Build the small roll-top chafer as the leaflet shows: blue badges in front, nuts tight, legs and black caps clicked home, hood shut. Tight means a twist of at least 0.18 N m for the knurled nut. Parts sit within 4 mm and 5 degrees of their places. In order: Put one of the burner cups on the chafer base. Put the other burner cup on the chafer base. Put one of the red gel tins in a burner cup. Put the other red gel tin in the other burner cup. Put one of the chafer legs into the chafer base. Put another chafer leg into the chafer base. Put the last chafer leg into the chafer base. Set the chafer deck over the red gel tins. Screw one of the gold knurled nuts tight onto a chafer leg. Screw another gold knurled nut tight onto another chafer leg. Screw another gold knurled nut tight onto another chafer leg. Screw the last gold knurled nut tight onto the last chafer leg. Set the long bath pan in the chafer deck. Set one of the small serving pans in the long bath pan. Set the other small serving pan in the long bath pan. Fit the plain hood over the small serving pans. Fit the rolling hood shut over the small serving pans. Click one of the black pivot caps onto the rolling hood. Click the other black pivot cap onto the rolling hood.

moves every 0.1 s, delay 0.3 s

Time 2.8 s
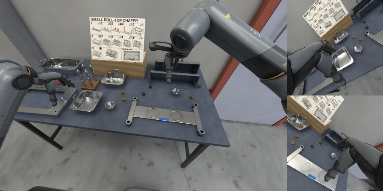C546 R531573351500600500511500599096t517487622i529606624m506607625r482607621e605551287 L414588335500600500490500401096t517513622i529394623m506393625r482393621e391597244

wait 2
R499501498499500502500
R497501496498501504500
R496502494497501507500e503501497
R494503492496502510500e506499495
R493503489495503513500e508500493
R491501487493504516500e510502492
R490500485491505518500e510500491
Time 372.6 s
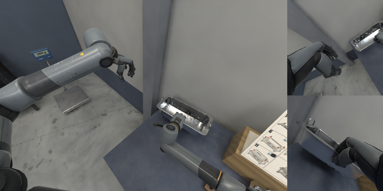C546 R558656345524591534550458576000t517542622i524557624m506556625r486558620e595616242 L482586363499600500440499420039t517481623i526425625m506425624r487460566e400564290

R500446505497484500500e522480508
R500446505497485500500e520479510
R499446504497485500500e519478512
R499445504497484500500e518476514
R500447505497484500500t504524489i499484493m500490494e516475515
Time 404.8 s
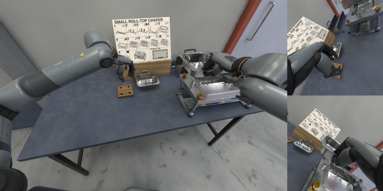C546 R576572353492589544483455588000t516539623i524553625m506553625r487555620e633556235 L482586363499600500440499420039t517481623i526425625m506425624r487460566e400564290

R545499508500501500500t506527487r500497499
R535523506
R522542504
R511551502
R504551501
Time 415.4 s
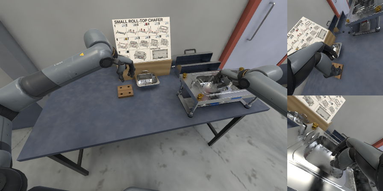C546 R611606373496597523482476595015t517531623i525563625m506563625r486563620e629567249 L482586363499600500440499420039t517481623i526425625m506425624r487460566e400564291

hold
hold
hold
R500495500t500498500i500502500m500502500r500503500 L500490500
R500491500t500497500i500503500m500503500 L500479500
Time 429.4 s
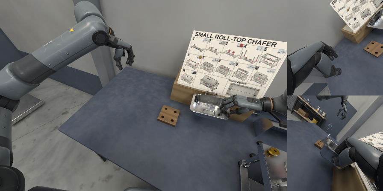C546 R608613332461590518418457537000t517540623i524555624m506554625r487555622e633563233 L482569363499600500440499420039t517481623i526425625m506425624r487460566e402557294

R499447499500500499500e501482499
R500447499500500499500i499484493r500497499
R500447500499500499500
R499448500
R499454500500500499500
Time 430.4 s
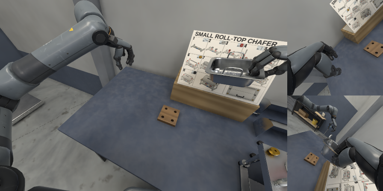C546 R608559332467593516416463539000t517540623i524556624m506553625r487552621e633545234 L482569363499600500440499420039t517481623i526425625m506425624r487460566e402557294

B500500499
B500500491
R500499499501500501500 B500500479
Rt503524489m500490495r500496498 B500500473
L503499499 B500500481
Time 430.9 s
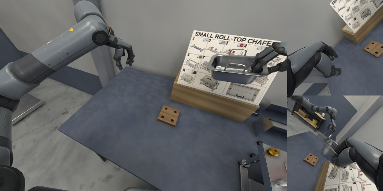C546 R608559332467593515416463539000t517540623i524556624m506553625r487552621e633545234 L482569363499600500440499420039t517481623i526425625m506425624r487460566e402557294

L501499499 B497500490
B491500488
B484500475
L500498497 B476501459
R503498495 B469502446
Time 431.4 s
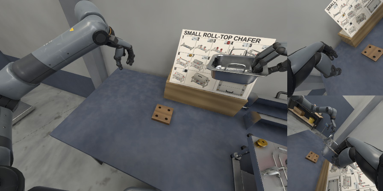C546 R608559332466593516416462539000t517540623i524556624m506552625r487552620e632545232 L482569363499600500440499420039t517481623i526425625m506425624r487460566e402557293

R505499495 B464502438
L502499497 B459502433
B456503429
R497497498 B456503426
B456503427
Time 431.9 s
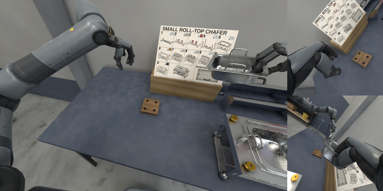C546 R608559332466593516416463539000t517540623i524556624m506552625r487552620e632545234 L483569363499600500440499420039t517481623i526425625m506425624r487460566e402557294

B457503430
R499499500 B460503434
L498500501 B465502442
Rt502524489i499483492r500497499 B470502453
R497499502 L497501502 B477501464
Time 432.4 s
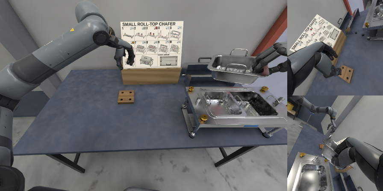C546 R608559332466593516416462539000t517540623i524556624m506552625r487552620e632545234 L483569363499600500440499420039t517481623i526425625m506425624r487460566e402557294

R498500503 B484501476
L498501502 B492501489
R498500504
L498501502
hold
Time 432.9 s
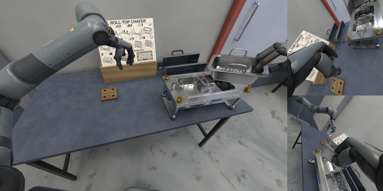C545 R608559332466593516416462539000t517540623i524555624m506553625r487552621e632545234 L483568363499600500440500420039t517481623i526425625m506425624r487460566e402557295

hold
hold
hold
hold
Rt502523490m500490494r500496498
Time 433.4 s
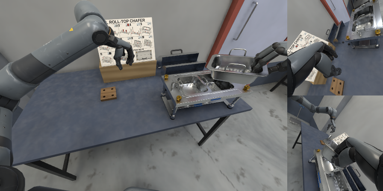C546 R608559332466593516416463539000t517540623i524555624m506553625r487552621e633546234 L482569363499600500440499420039t517481623i526425625m506425624r487460566e402557294

hold
B500500500
R502504505501504501500
R505511514502510502500
R507516520503515502500
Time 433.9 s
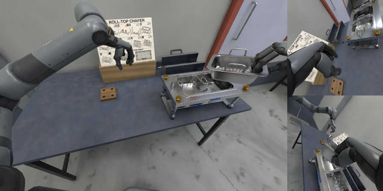C546 R608559332466593516416463539000t517540623i524555624m506552625r487552621e633546234 L482569363499600500440499420039t517481623i526425625m506425624r487460566e402557294

R508518522504517502500
R508518522504517502500
R508518522504517502500
R508518523504517502500
R508519523504517502500
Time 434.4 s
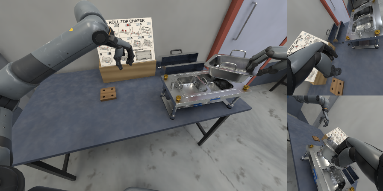C546 R611567342469591527428459555000t517540623i524555624m506552625r487552620e633546231 L482569363499600500440499420039t517481623i526425625m506425624r487460566e402557294

R507518523504517502500e500499499
R508519522504517502500e500498501
R508519523504517502500
R507521523504517502500
R505523518504514502500
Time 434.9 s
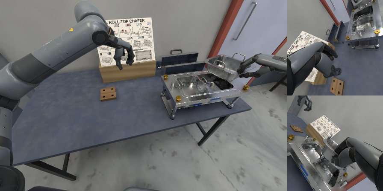C546 R615578355477588541450453573000t517540623i524555624m506552625r487552620e633547231 L482569363499600500440499420039t517481623i526425625m506425624r487460566e402557294

R502524509503508501500
R501519503
R500510501502501500500
hold
R499500500
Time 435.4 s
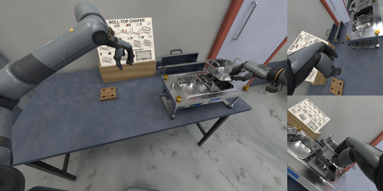C546 R619591364484586549469449580000t517540623i524555624m506552624r487551620e633550234 L482569363499600500440499420039t517481623i526425625m506425624r487460566e402557294

hold
hold
hold
hold
R497506499
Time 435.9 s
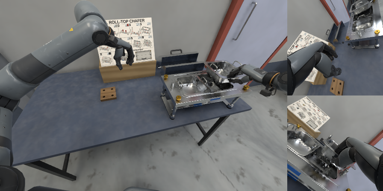C546 R619593364485585550469448580000t517540623i524555624m506552624r487551620e633551234 L482569363499600500440499420039t517481623i526425625m506425624r487460566e402557294

R495513499501500499500
R496516499500499499500
R499514500499499500500
R500513499498500500500
R500512499498500499500
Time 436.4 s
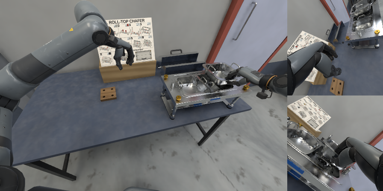C546 R617597364485586550468449580000t517540623i524555624m506552624r487551620e633553234 L482569363499600500440499420039t517481623i526425625m506425624r487460566e402557294

R499507499
hold
R500500500
R500499500t502522491i499483492
hold
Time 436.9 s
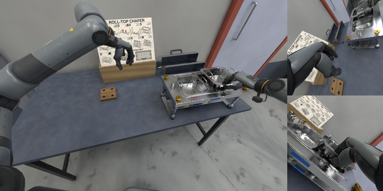C546 R617603364486587547468451581000t517540623i524555624m506552624r487551620e633555235 L482569363499600500440499420039t517481623i526425625m506425624r487460566e402557294

hold
R500501500497500499500
R500504500493500499500
R500505500492500499500
R500505500493500498500t502518493i499487494m500493496r500498499
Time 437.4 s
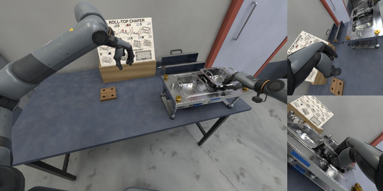C546 R617604364486588545467453582000t517539623i524555624m506552624r487551620e633555236 L482569363499600500440499420039t517481623i526425625m506425624r487460566e402557294

R500504499495500498500t500506498i500495498m500497499r500499500e500495505
R500504498t500499500i500501500m500501500r500501500
R501504497t500498501r500501500
R501504496t500498500r500499499
R501504495t500497500i500498499m500499499r500500499
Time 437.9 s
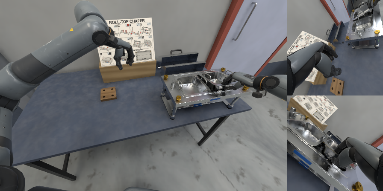C546 R618605364489593535466463587000t517540623i524557624m506554625r487553621e633553239 L482569363500600500440500420039t517481623i526425625m506425624r487460566e402557294

R501503495t500495501i500500499m500501499r500501499
R501503496t499487501i501507499m500508499r499510499
R501503496t499489502i500503500m500507499r499506499
Rt499481502i501508500m500510499r499511500
Rt499476501i501512500m500511500r499511501
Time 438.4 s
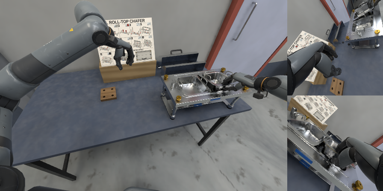C546 R618605362489593535466463587004t518540622i525561624m506558625r486557620e633552238 L482569363500600500440499420039t517481623i526425625m506425624r487460566e402557294

Rt499473501i501512500r499510501
Ri500505500
Rt500483501i500499500
Rt500484501
R501507498
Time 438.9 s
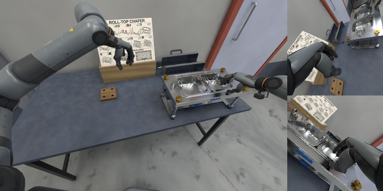C546 R618604362489593536466463586035t517522622i526576624m506572624r485572621e633552238 L482569363500600500440500420039t517481623i526425625m506425624r487460566e402557294

hold
Rt499487501
Rt499487502
Rt499488502
Lt500504501i500495501m500498501r500500501
Rt499489501 Lt500513502i501485502m500490502r500502513
Lt500523501i502475501m500479502r500489539
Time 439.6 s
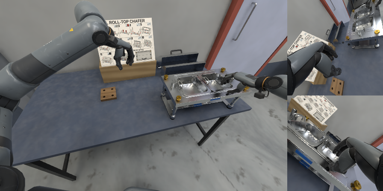C546 R618604362489593536466463586038t517519623i526573624m506572624r485573621e633552238 L482569363500600500440500420039t517481623i526425625m506425624r487460566e403557294

Lt500525498i502477498m500478501r497454552
Rt499489501 Lt500519497i501487498m500479498r495436538
Li501493498r496447513
hold
Rt499489501 Lr499491498
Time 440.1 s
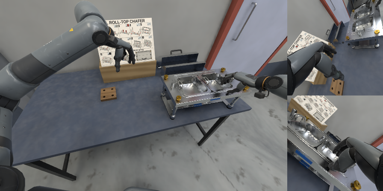C546 R618604362489593535466463586037t517519624i526573624m506572624r485573621e633552238 L482569363500600500440500420089t517506624i529399625m506402627r486434618e403557294

R501507499
R501497499t498490500
R501485499 Lr500499500
R500469499t499497500
R499459499t501507499
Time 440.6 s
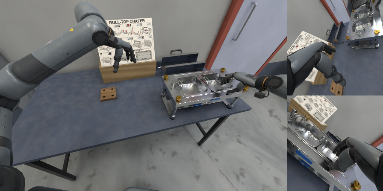C546 R618603362489593535466463587038t517518625i526573624m506572624r485573621e633551237 L482569363500600500440500420096t517513622i529396624m506393624r482394621e402557294

R499455499t501509499
R499457500t501508499
R500463500
R501471500
R500483500
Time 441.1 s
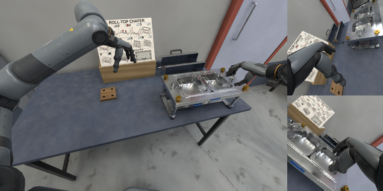C546 R618584362489593535466463587038t516518624i526573624m506572624r485573621e633544236 L482569363500600500440500420096t517513622i529396624m506393624r482393621e402557294

hold
hold
hold
hold
hold
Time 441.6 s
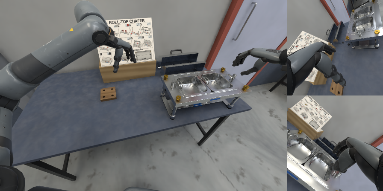C546 R618574362489593535466463587036t517520623i526573624m506572624r485573621e632542236 L482569363499600500440500420096t517513622i529396624m506393624r482393621e402557294

R500497499e500495500 L500497500
R500491499e500488499 L500491500e500492500
R500485500e500483500 L500485500e500486500
R500481500e500480500 L500481499e500481500
R500476500e500477500 L500477499e500476500
R500472499e500475500 L500472500e500474501
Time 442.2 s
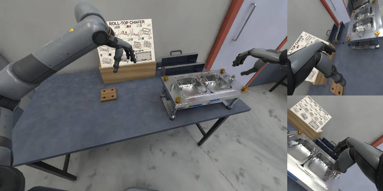C546 R618574362489593535466463587036t517520623i526573624m506572624r485573621e632542235 L482569363500600500440500420096t517513622i529396624m506393624r482393621e402558294

R500472499e500476500 L499472500e501475501
R500475500e500477500 L499475500e500477500
R500478500e500478500 L500478500e500478500
R500479500e500479500 L500479500e500479500
R500480500e500480500 L500480499e500480500
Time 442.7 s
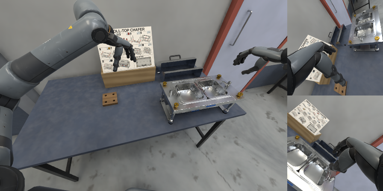C546 R618572362489593535466463587036t517520623i526573624m506572624r485573621e632541236 L482567363499600500440500420096t517513622i529396624m506393624r482393621e402557294

R500479500e500480500 L500480500e500480500
R500480500e500479500 L500480500e500480500
R500480500e500479500 L500479500e500479500
R500478500e500479500 L500478500e500478500
R500478500e500479500 L500479500e500479500
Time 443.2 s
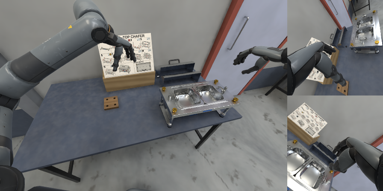C546 R618573362489593535466463587036t517520623i526573624m506572624r485573621e632541236 L482567363499600500440500420096t517513622i529396624m506393624r482393621e402557294

R499478500e500478500 L500479499e500479500
R499481500e500479499 L500481499e499479499
R500486499e500480499 L500486500e498482498
R500492499e500488499 L500492500e500489499
R500497500e500497500
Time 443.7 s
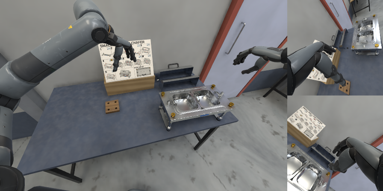C546 R618573362489593535466463587036t517520623i526573624m506572624r485573621e632541236 L482567363499600500440500420096t517513622i529396624m506393624r482393621e402557294

hold
hold
hold
hold
B500500498
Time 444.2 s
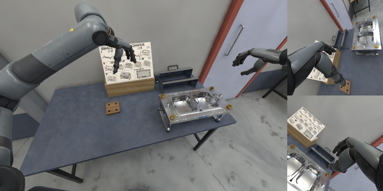C546 R618574362489593535466463587036t517520623i526573624m506572624r485573621e632541235 L482569363499600500440499420096t517513622i529396624m506393624r482393621e402557294

B500500490
B500500477
R502500499 B500500462
L503499500 B500500450
B500500440
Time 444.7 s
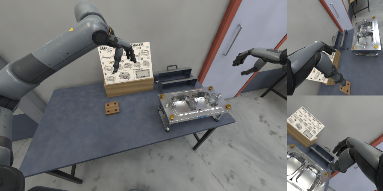C546 R618574362489593535466463587036t517520623i526573624m506573624r485573621e633541235 L483569363500600500440500420096t517513622i529396624m506393624r482393621e403557294

L503499499 B500500434
R501500499 B500500429
B500500426
R500499499 B500500426
B500500429
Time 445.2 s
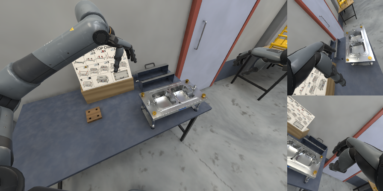C546 R619574361489593535466463587036t517520623i526573624m506573624r485573621e632541235 L483568363500600500440499420096t517513622i529396624m506393624r482393621e402557294

R500500499 B500500434
B500500442
B500500453
R497499500 B500500464
R497499501 L497500500 B500500476
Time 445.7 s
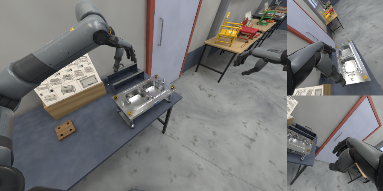C546 R619574361488593535466463587036t517520623i526573624m506572624r485573621e632541235 L483568363499600500440499420096t517513622i529396624m506393624r482393621e402557295

L497500500 B500500489
R498500501 L497500500 B504500498
B511500500
R499500503500500500500 B519500499
R500502504 B527500497
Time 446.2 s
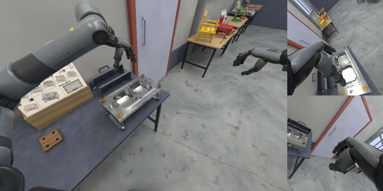C545 R618574362488593535466463587036t517520623i526573624m506572624r485573621e632541236 L482568363499600500440500420096t517513622i529396624m506393624r482393621e402557295

B535500495
B543500494
B549500493
B554500493
B558499492
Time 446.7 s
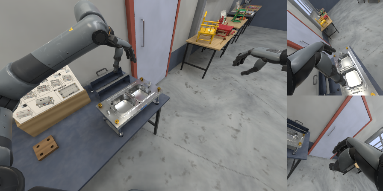C545 R618574362489593535466463587036t517520623i526573624m506572624r485573621e632541236 L482568363500600500440500420096t517513622i529396624m506393624r482393621e402557295

B561499492
B563499493
B563500495
B564500494
B561500493
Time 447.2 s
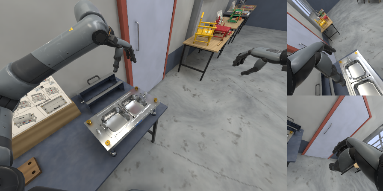C546 R618574361488593535466463587036t517520623i526573624m506572624r485573621e632541235 L482568363499600500440500420096t517513622i529396624m506393624r482393621e402557294

B559499492
B555499492
B550500494
B543500497
B537500497
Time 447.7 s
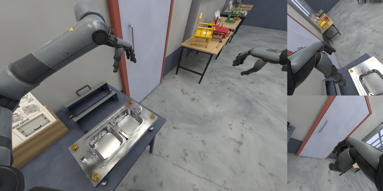C546 R618574361489593535466463587036t517520623i526573624m506572624r485573621e632541232 L482569363500600500440499420096t517513622i529396624m506393624r482393621e402557290

B530500496
B522500497
B513500498
hold
hold
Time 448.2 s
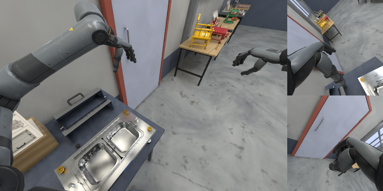C546 R618574361488593535466463587036t517520623i526573624m506572624r485573621e632541234 L482569363500600499440499420096t517513622i529396624m506393624r482393621e402557293

hold
hold
hold
hold
hold
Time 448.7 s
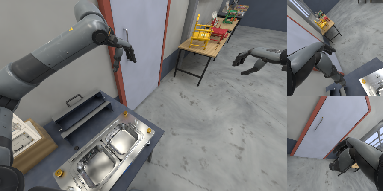C545 R618573362488593535466463586036t517520623i526573624m506572624r485573621e632541236 L482568363500600500440500420096t517513622i529396624m506393624r482393621e402557295

hold
hold
hold
L492512498499505504500i500499500m500501500r500502500
L484524497499511508500t500495502i500503501m500502501r500505500
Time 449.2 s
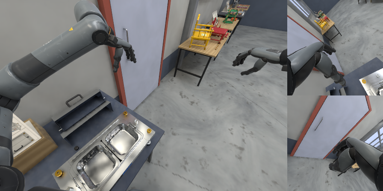C546 R618574361488593535466463587036t517520623i526573624m506572624r485573621e632541235 L482568363499600500440499420096t517513622i529396624m506393624r482393621e402557294

L480529496499513510500t500498501i500502501m500503501r500502500
L478529495498514511500t500497501m500502500r500504500
L478530494498514511500t500487503i499508502m500507500
L478530494498514511500t500496501i500504500m500503500r500504500
L479531494498514511500t500497500i500501499m500504500r500504500
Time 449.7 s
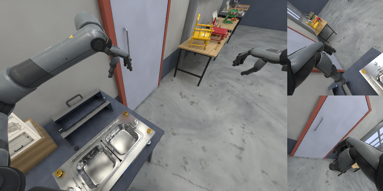C546 R618574361488593535466463587036t517520623i526573624m506572624r485573621e632541235 L474580361485599499427488433096t517510623i529398625m506396625r482397621e399559290

L479531495498514511500t500500499i500497498m500504500r500505500
L478530495499514511500t500498500i500496498
L478531494499515511500t500497500i500499498m500504500r500504500
L479530494498514510500t500498500i500498499m500500499r500502500
L478531493498514511500t500491501i500498500m500502500
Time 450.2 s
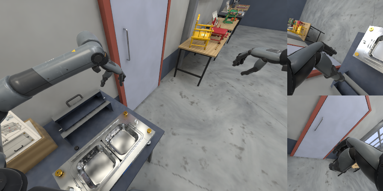C546 R618574361488593535466463587036t517520623i526573624m506572624r485573621e632541235 L461597358465594503416470455081t517503624i528406627m506403625r483404621e395561286

L478530494498514511500t500500499i500496499m500502500r500502500
L479531494498514511500t500498499i500503498m500505500r500505500
L479531494499514511500t500499499i499507499m500505500
L478531493499514511500t500496500i499509499m500505500r500505500
L478530493499514511500t500495500i500505500m500505500r500504500
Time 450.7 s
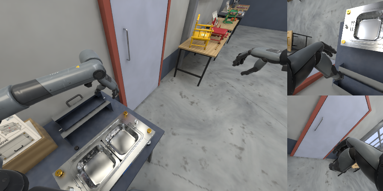C546 R618574362488593535466463587036t517520623i526573624m506572624r485573621e632541235 L449614355449585512415452480076t517498624i528405625m506407625r483408621e393563282

L478530494498514511500t500495500i500505500m500505500r500505500
L478531494498515511500t500495500i500504500m500505500r500504500
L479531493499515510500t500495500i500504500m500502500r500505500
L478531493499514510500t500499500i500502500m500502500r500502500
L478531493498514511500t500496500i500505500m500505500r500505500
